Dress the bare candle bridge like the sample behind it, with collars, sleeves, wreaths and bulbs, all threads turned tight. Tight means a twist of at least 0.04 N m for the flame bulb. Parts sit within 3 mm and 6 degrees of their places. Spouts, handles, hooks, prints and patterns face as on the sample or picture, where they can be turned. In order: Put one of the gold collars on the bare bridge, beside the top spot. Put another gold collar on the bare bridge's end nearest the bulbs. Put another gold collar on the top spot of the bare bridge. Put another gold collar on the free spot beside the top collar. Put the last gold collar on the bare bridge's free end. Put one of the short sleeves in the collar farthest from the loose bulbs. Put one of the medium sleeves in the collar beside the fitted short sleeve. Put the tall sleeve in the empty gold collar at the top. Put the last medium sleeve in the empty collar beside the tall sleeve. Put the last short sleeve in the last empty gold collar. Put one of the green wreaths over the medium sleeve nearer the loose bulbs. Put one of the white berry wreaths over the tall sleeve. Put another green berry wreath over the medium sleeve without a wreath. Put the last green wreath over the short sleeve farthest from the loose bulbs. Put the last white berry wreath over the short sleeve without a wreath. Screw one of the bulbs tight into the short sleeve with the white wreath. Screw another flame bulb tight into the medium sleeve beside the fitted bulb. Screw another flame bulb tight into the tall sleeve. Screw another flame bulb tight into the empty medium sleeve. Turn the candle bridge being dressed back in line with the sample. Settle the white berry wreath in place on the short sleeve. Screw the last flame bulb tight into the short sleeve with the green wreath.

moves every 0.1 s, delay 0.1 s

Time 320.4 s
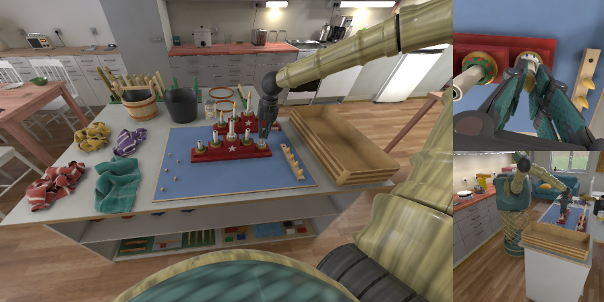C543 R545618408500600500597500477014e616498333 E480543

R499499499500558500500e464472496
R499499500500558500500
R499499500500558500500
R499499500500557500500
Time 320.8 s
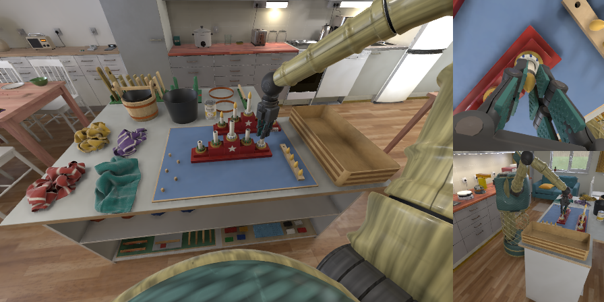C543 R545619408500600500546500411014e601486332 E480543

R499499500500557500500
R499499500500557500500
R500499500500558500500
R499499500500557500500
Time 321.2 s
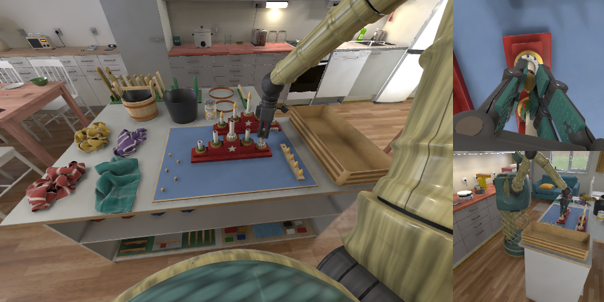C543 R545619408500600500463500407014e581476330 E480543

R499499500500557500500
R499499500500557500500
R500499500500557500500
R500499500500557500500
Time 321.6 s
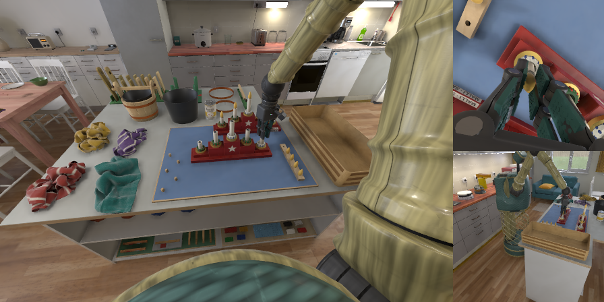C543 R545619408499600500406500467014e560471328 E480543

R500499500500557500500
R500499500500557500500
R500499500500557500500
R500499500500557500500
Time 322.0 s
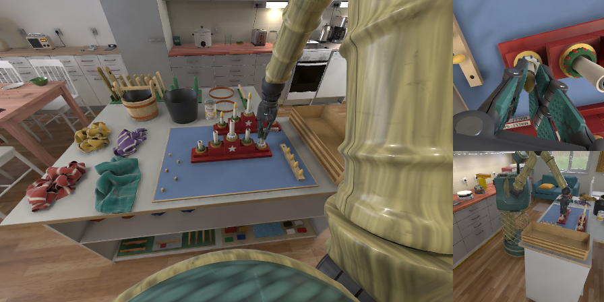C543 R545619408500600500413499549014e538471327 E480543

R500499500500557500500
R500499500500557499500
R500499500500557499500
R500499500500557500500
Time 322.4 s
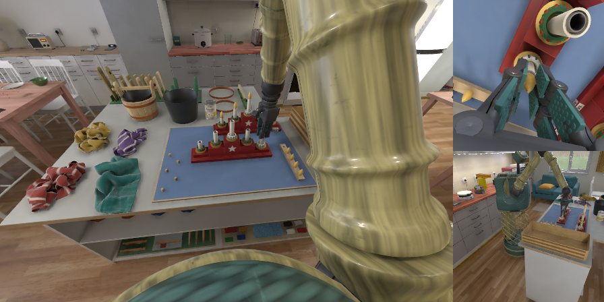C543 R545618408500600500480500598014e517476327 E480543

R500499500500557500500
R500499499500557499500
R500499499500550499500e476514500
R500499499500540500500e501499499
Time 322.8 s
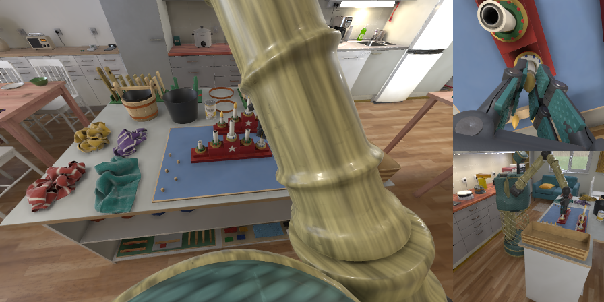C543 R545618408500600500561500579014e497485327 E480543

R501499499500525500500e510494499
R501499499500510500500
hold
R500499499500500500500
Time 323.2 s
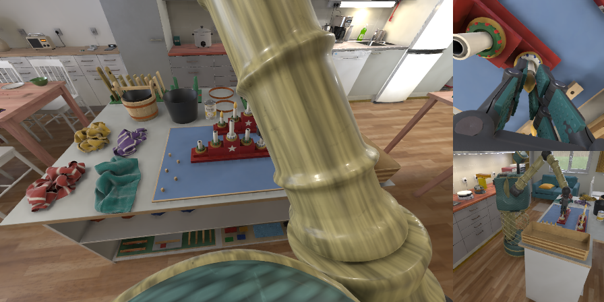C543 R545618408500600500587500549014e498484327 E480543

R500499499500500500513
hold
hold
R500499500
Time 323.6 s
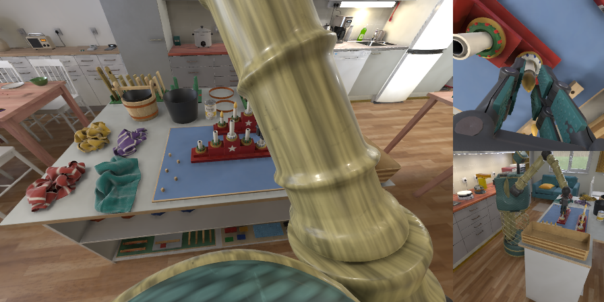C543 R545618408500600501587500549027e498484327 E480543

hold
R500500500500490500500e515492500
R500500499500476500500
R500499499500461500500
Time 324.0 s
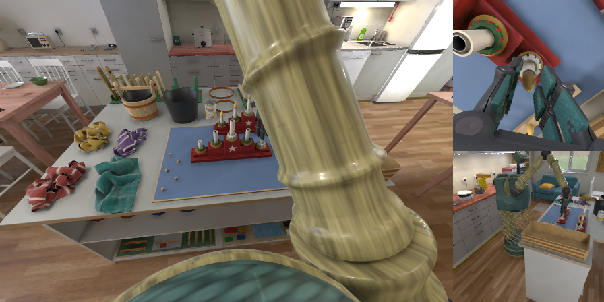C543 R546618408500600501581500558027e501483326 E480543

R500500500500451500500
R499500500500445500500e549482500
R500500500500443500500
R501499500500444500500
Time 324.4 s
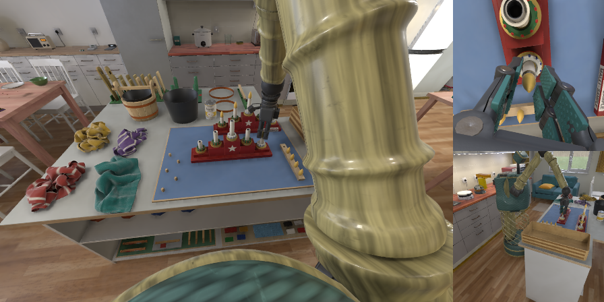C543 R545618408500600500521500598027e517476326 E480543

R500499500500444499500
R499499499500443499500
R499500500500444500500e552495502
R500500500499444500500
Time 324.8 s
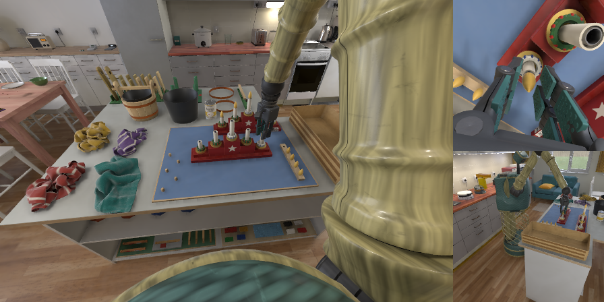C543 R545618408501600501441500581027e537471327 E480543

R500500500499444500500
R499500499500444500500
R499499499500444500500
R500499500500444500500
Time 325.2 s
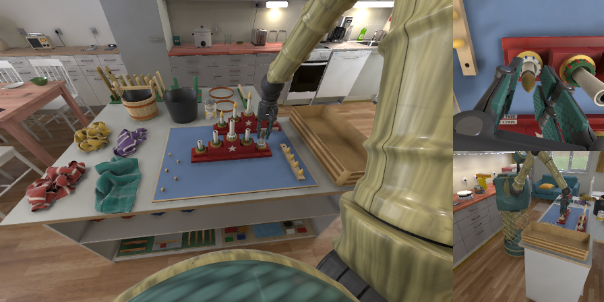C543 R545618408500600500400500509027e559471328 E480543

R500500500500444500500
R500500500500444500500e553515504
R500500500500444500500
R500500500500444500500
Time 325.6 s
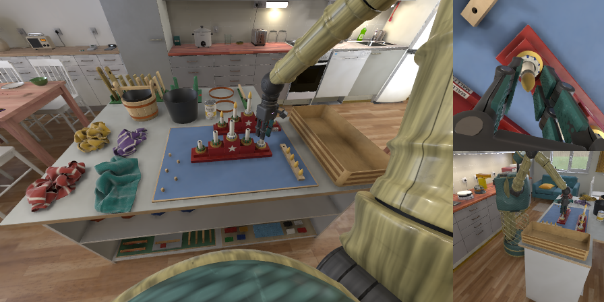C543 R545618408500600500427500432027e580476329 E480543

R500500499500444500500
R499500499500444500500
R500500499500443500500e544528506
R500500500500444500500
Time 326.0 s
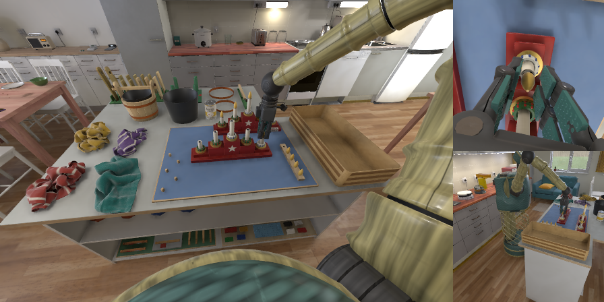C543 R545618408500600500502500400027e600485331 E480543

R500500500500443500500
R499500500500443499500e533529505
R499500499500444499500
R499500499500451500500e531532505
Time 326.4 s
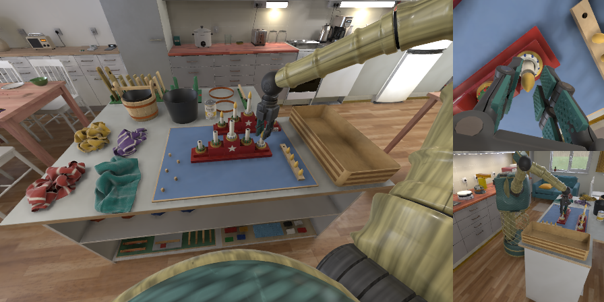C543 R545619408501600500576500435027e616497334 E480543

R499500500500460500500
R500500500500475500500
hold
hold
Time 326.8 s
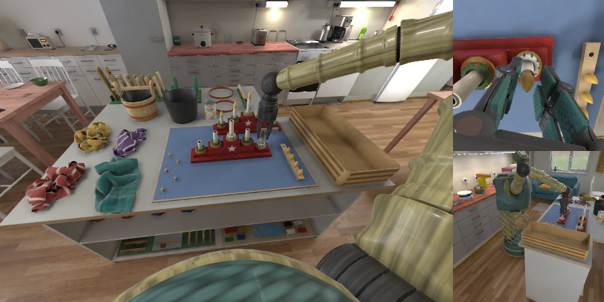C543 R545619408500600500598500480027e625507335 E480543

hold
R500500500500500500484
hold
hold
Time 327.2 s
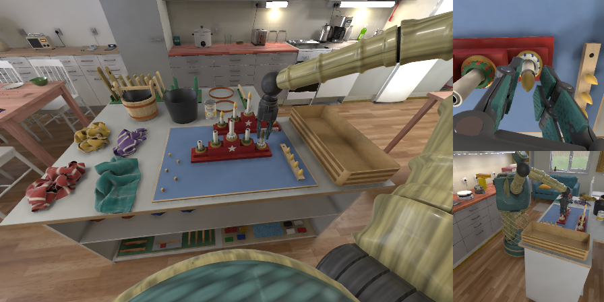C543 R545619408500600500598500480021e625507335 E480543

hold
hold
R500499499500510500496e500499499
R500499499500525501505
R500499499500540501500
